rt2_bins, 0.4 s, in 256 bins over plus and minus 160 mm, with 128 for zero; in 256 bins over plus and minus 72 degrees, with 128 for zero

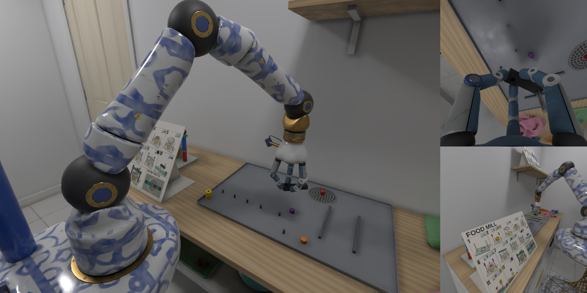R 495 -231 141, 0 0 -100, 66 -75 0, 23, tips 0 -19 146, 18 9 146, -17 9 146. Base. Camera -92 -385 504, 76 53 -38, 57 -82 0

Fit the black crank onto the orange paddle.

0 148 211 156 128 128 112 240 128 128 128 128 128 128 128 128 128 128 128 128
